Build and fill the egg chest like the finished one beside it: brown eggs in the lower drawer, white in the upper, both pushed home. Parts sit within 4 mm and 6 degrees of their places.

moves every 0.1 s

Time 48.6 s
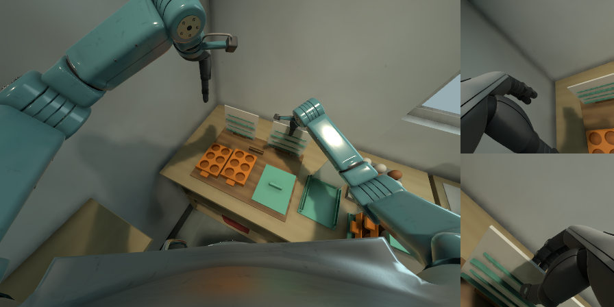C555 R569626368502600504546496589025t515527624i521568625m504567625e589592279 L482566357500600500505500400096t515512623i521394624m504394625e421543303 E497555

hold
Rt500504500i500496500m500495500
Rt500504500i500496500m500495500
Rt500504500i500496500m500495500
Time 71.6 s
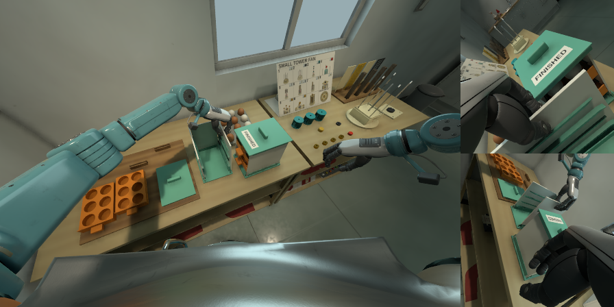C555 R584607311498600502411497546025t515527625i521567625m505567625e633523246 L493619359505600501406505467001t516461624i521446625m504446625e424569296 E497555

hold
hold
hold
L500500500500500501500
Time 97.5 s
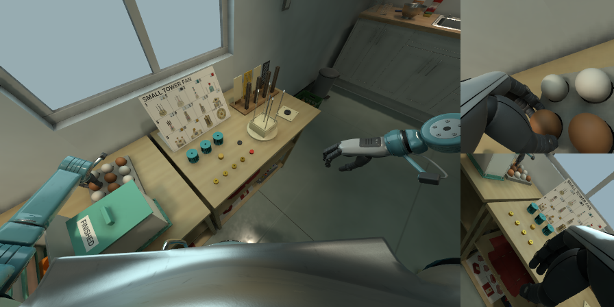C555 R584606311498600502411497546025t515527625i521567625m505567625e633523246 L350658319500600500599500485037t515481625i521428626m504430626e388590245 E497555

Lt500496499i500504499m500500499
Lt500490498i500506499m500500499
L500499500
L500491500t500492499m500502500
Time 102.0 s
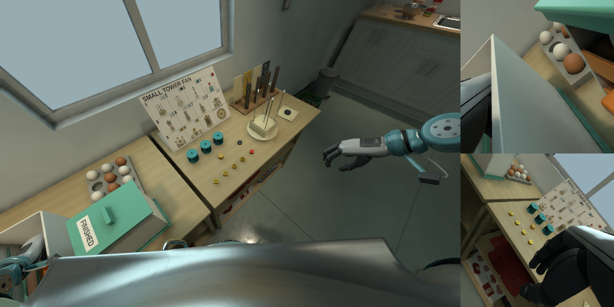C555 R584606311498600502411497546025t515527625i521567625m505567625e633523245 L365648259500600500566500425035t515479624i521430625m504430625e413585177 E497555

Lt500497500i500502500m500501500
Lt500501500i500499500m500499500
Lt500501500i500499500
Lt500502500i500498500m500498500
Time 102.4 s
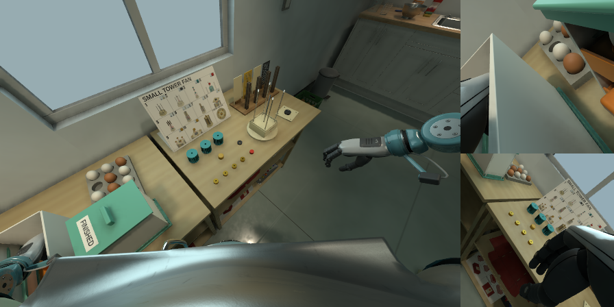C555 R584606311498600502411497546025t515527625i521567625m505567625e633523246 L365648259500600500566500425038t515481625i521428626m504429625e413586177 E497555

Lt500502500i500498500m500497500
Lt500503500i500497500m500497500
Lt500501500i500496500m500497500
Lm500497500
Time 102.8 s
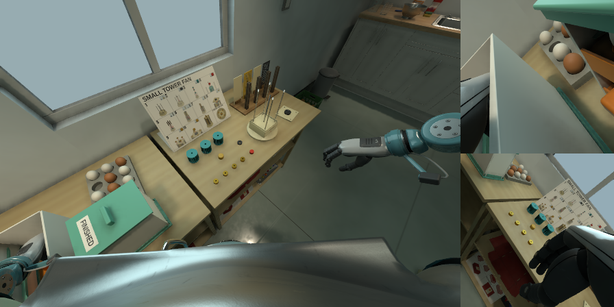C555 R584606311498600502411497546025t515527625i521567625m505567625e633523246 L365648259500600500566500425044t515483625i521424626m504425625e413586177 E497555

Li500499500
hold
hold
L500488500
L500475500
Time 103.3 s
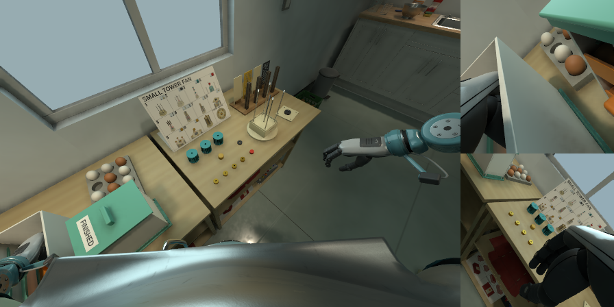C555 R584606311498600502411497546025t515527625i521567625m505567625e633523245 L365644259500600500566500425045t515483625i521424626m504423625e413585176 E497555

L498465502500503501500
L494459505500506502500e487485495
L492455509500508502500e490496503
L491455512501508502500e488501508
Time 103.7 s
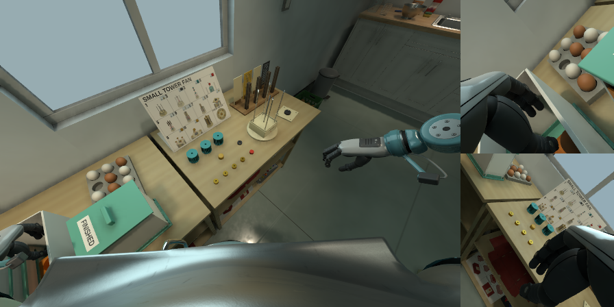C555 R584607311498600502411497546025t515527625i521567625m505567625e633523246 L363627262497600500559502419045t515483625i521424626m504423625e409581175 E497555

L492463515501508502500e482498509
L494472518500508502500
L496480522500508502500
L498486527500508501500
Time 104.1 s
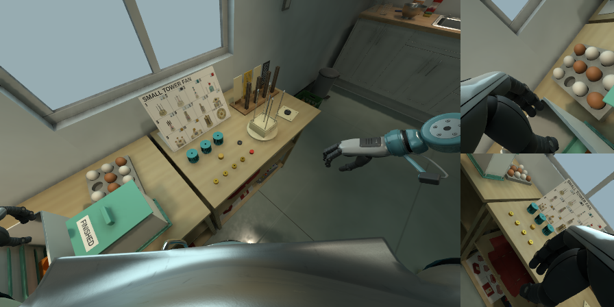C555 R584606311498600502411497546025t515527625i521567625m505567625e633523246 L360616270494600501549504413045t515483625i521424626m504423625e400579180 E497555

L500493533500509501500
L502499538500511501500
L503506542501512501500
L503513544501513501500
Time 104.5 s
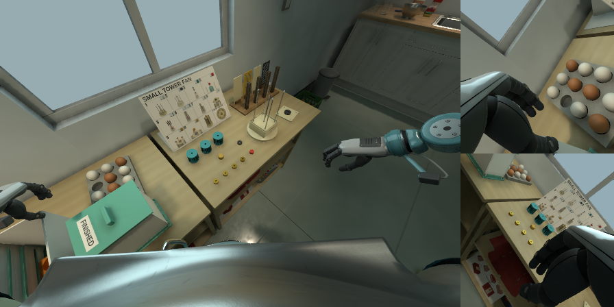C555 R584606311498600502411497546025t515527625i521567625m505567625e633523246 L361616287494600502534504406045t515483625i521424626m504423625e389578191 E497555

L502519545501513501500
L501524546501514502500t500502500i500498500m500498500
L502527546501514502500t500504500i500496500m500496500
L502529544501514502500t500503500
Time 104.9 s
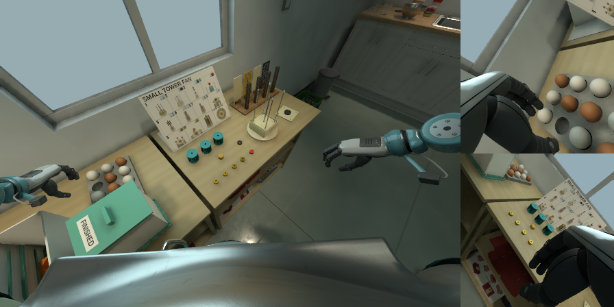C555 R584606311498600502411497546025t515527625i521567625m505567625e633523246 L362627306492600504514505401050t515486625i521421626m504421625e379577207 E497555

L502531543502514502500
L502532541503513502500
L502534539502513502500
L503536534502513502500
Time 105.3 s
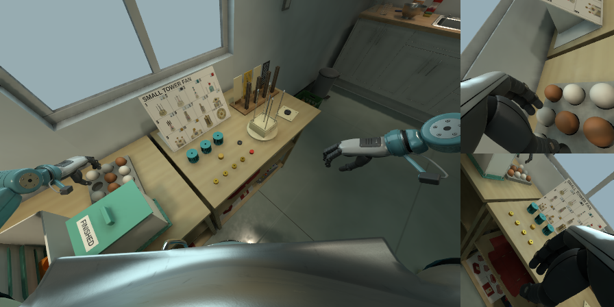C555 R584606311498600502411497546025t515527625i521567625m505567625e633523246 L363639321490599507497507400051t515486625i521420626m504420625e376579224 E497555

L503532524502511502500
L503526514501508501500
L502515506501505501500
hold
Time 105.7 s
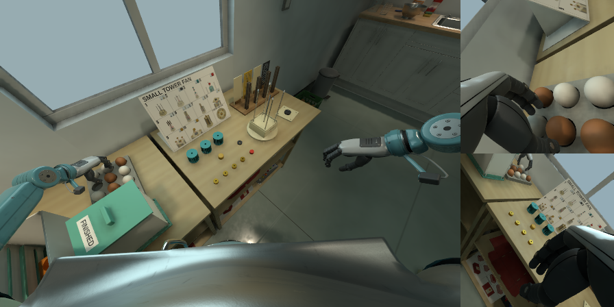C555 R584606311498600502411497546025t515527625i521567625m505567625e633523246 L363649328489599510484509402051t515486625i521420626m504420625e380584234 E497555

hold
L500500500
hold
L500505500
L500513500
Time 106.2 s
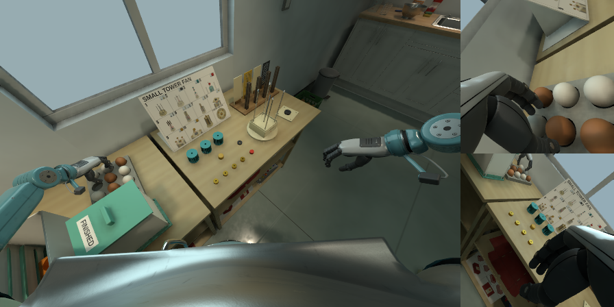C555 R584606311498600502411497546025t515527625i521567625m505567625e633523246 L363650328489599511484509402051t515486625i521420626m504420625e380584234 E497555

L500519500
L500520500
L500515500
L500507500
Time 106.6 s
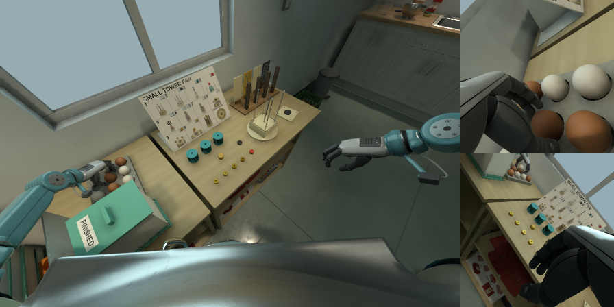C555 R584606311498600502411497546025t515527625i521567625m505567625e633523245 L363658328489599511484509402051t515486625i521420626m504420625e383587236 E497555

hold
hold
Lt500494500i500505500m500505500
hold
Lt500494500i500505500m500505500
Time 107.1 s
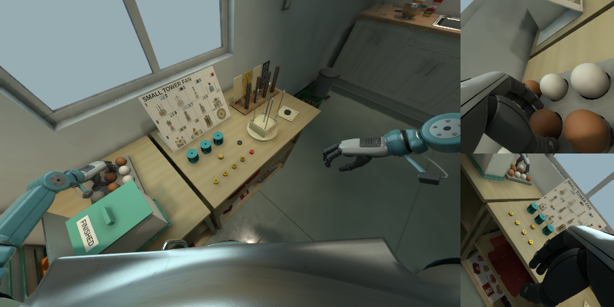C555 R584606311498600502411497546025t515527625i521567625m505567625e633523246 L363658328489599511484509402044t515482625i521424626m504423625e383588236 E497555

Lt500496500i500506500m500505500
Lt500496500i500506500m500505500
Lt500496500i500507500m500505500
Lt500501500i500501500m500505500
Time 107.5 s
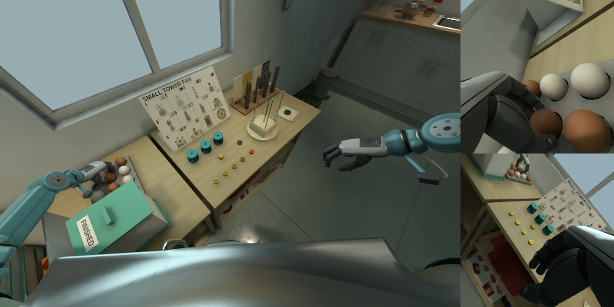C555 R584606311498600502411497546025t515527625i521567625m505567625e633523246 L363658328489599511484509402036t515480625i522428626m504429625e383587236 E497555

Lm500505500
Lt500497499i499504499m501500500
Lt501491499i499507499
Lt501488498i500508498m500501499
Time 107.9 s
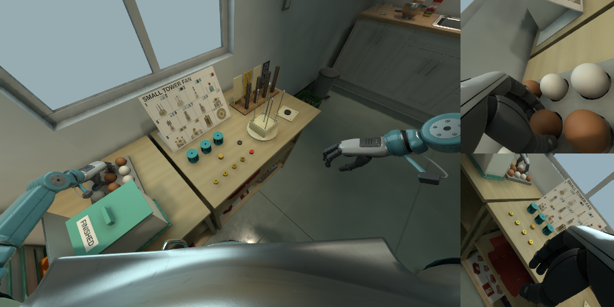C555 R584606311498600502411497546025t515527625i521567625m505567625e633523246 L363658328489599511484509402035t515480625i521430626m504430626e383587236 E497555

hold
L500496500t501490498
L500487500
L500480500
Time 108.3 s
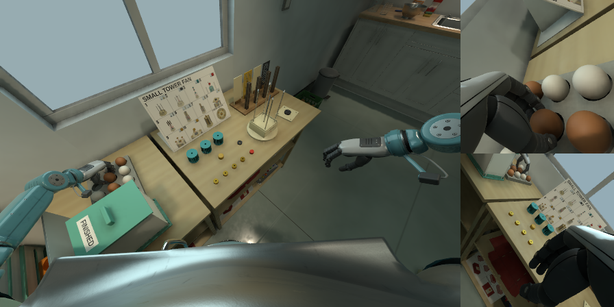C555 R584606311498600502411497546025t515527625i521567625m505567625e633523245 L363656328489599510484509402034t515479624i522430626m504430625e382587235 E497555

L499479500
L500484500
L500492500
Lt501489498i499509498m500503499
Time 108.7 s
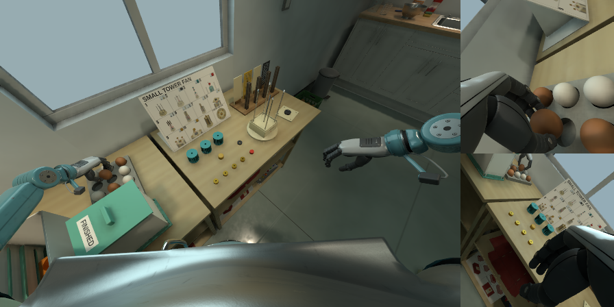C555 R584606311498600502411497546025t515527625i521567625m505567625e633523246 L363649328489599510484509402034t515479624i522430626m504430625e380584234 E497555

Lt501488498
Li499510498
L500498500500499500500
L499487497500497500500
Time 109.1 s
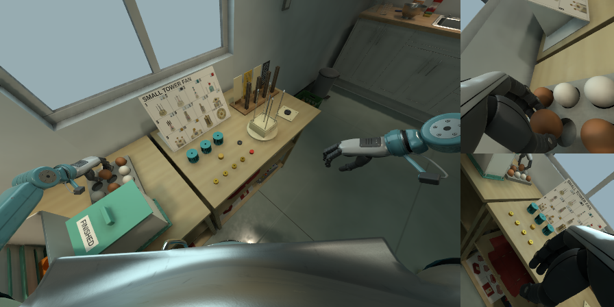C555 R584606311498600502411497546025t515527625i521567625m505567625e633523246 L363649328489599510484509402034t515479624i521430626m504431625e380584233 E497555

L497473491500495500500
L495462481500492499500
L493457473500489499500e488477466
L492456468500488500500e493480462
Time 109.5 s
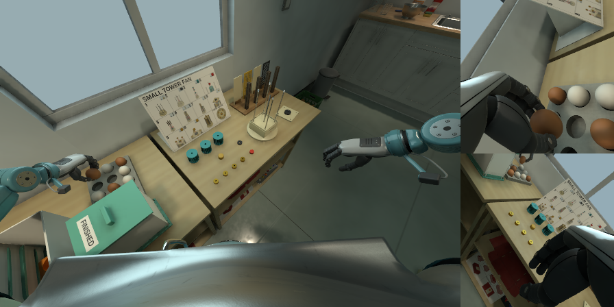C555 R584606311498600502411497546025t515527625i521567625m505567625e633523246 L361635321489599509496509400034t515479624i521430626m504431625e375576223 E497555

L492458464499488500500e499486461
L492462460499488500500
L491465456499488500500
L491468453500488500500
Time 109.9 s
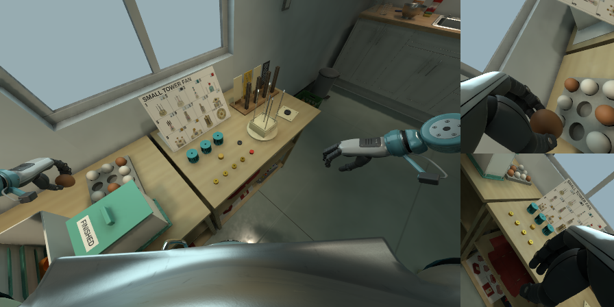C555 R584606311497600502411497546025t515527625i521567625m505567625e633523246 L358618305487599507513509401034t515479624i521430626m504431625e376572206 E497555

L492472451500487500500
L494479451499487500500
L496487453499488500500
L498497458499489500500
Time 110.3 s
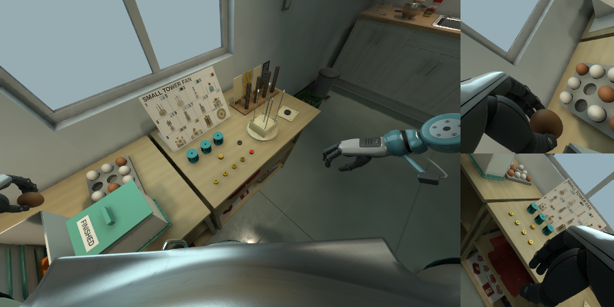C555 R584606311498600502411497546025t515527625i521567625m505567625e633523246 L355609287486599505529509405034t515479624i521430626m504431625e386574190 E497555

L499506462499490499500
L499516462500490499500
L500525460500489500500e543520479
L500533459499489500500e547523483
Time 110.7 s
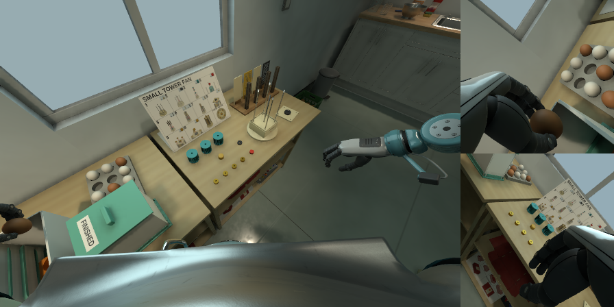C555 R584606311498600502411497546025t515527625i521567625m505567625e633523246 L355614268485599502545509411034t515479624i521430626m504431625e401579180 E497555

L501539461499489500500e546518486
L501543465500488500500e542514490
L501544471500489500500e536513495
L501540480500491500500e524510499
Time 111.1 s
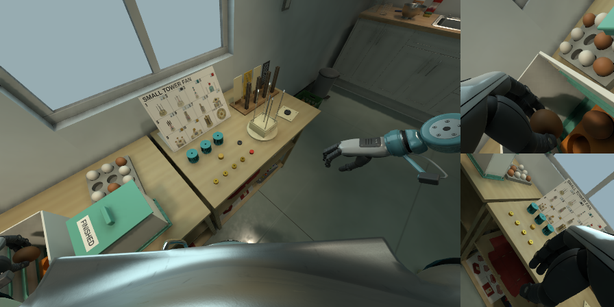C555 R584606311498600502411497546025t515527625i521567625m505567625e633523246 L355632253485599500559509420034t515479624i521430626m504431625e418586175 E497555

L500534489500493500500e516509503
L500528495500496500500e510509506
L500523499e506508506
L500514500e503505504
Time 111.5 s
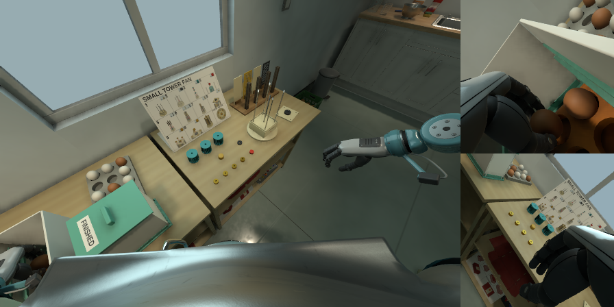C555 R584606311498600502411497546025t515527625i521567625m505567625e633523246 L355644250485599499565509424034t515479624i521430626m504431625e423590177 E497555

Le501502501
L500500500
hold
hold
hold
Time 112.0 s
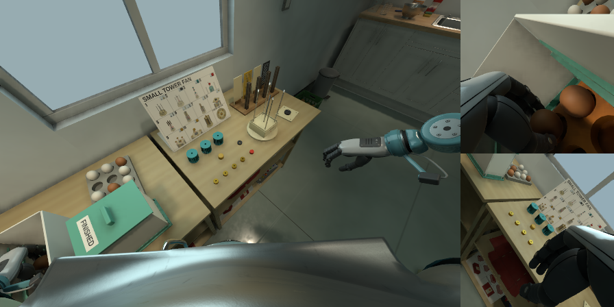C555 R584606311498600502411497546025t515527625i521567625m505567625e633523246 L355646250485599499564509424034t515479624i521430626m504431625e424590177 E497555

L500503500
L500506501
L500506501
L499504500t500491499i500507499
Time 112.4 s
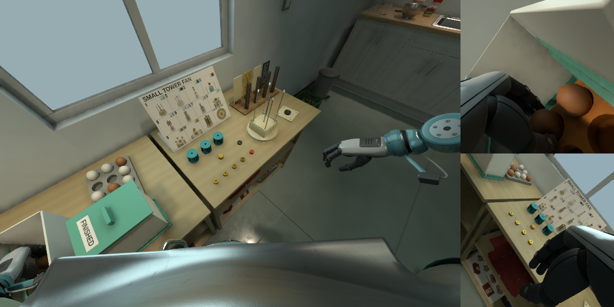C555 R584606311498600502411497546025t515527625i521567625m505567625e633523246 L355647250485599499564509424034t515479624i521430626m504431625e424591178 E497555

L500502500500499500500t500497500i500502500m500501500
L500501500t500501500i500499500m500499500
Li500499500m500498500
Lt500502500i500498500m500498500
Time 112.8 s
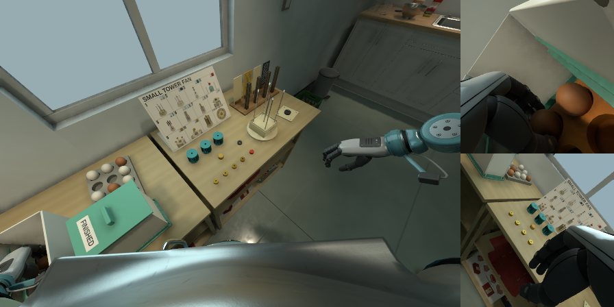C555 R584606311498600502411497546025t515527625i521567625m505567625e633523246 L355648250485599499565509425037t514481625i522428626m504430625e424592178 E497555

Lt500502500i500498500m500497500
Lt501504500i500496500m500496500
Lt501502500i500496500m500496500
Lt501500500m500497500
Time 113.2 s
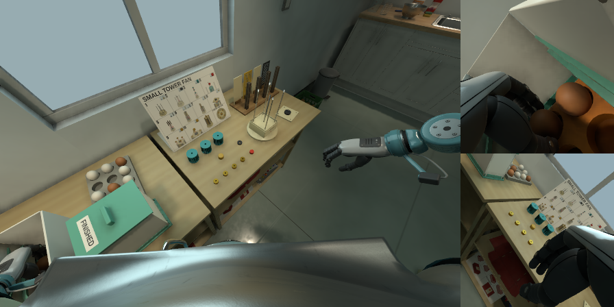C555 R584606311498600502411497546025t515527625i521567625m505567625e633523246 L355648250485599499565509425044t515484625i522424626m504425625e424592178 E497555

hold
hold
hold
L500488500
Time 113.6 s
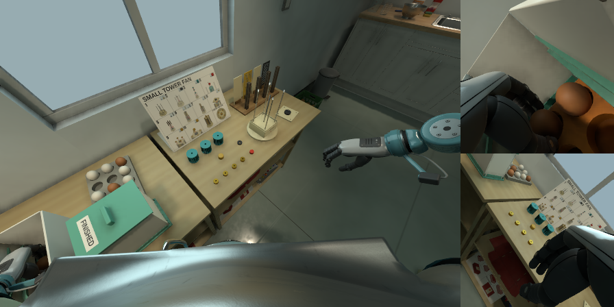C555 R584606311498600502411497546025t515527625i521567625m505567625e633523246 L355648250485599499565509425044t515483625i522424626m504424625e424591178 E497555

L500476501
L501468505501502500500
L503464510501504500500
L506460519502507500500
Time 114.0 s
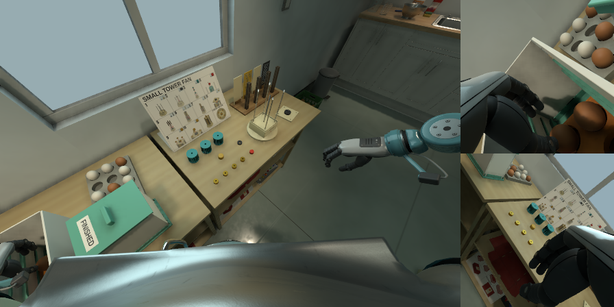C555 R584606311498600502411497546025t515527625i521567625m505567625e633523246 L355633253485599500562510422044t515483625i522424626m504424625e421588176 E497555

L507459527502508500500
L507462533502508500500
L507467537502508500500
L506474540502508500500
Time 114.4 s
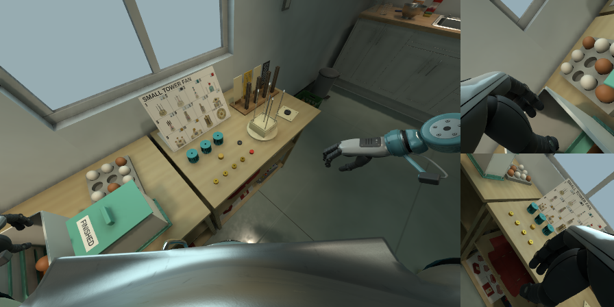C555 R584606311498600502411497546025t515527625i521567625m505567625e633523246 L359618267485599505552512416044t515483625i522423626m504424625e410585179 E497555

L504481543502509499500
L504490544502509499500
L503497545502509499500
L503505548502509499500
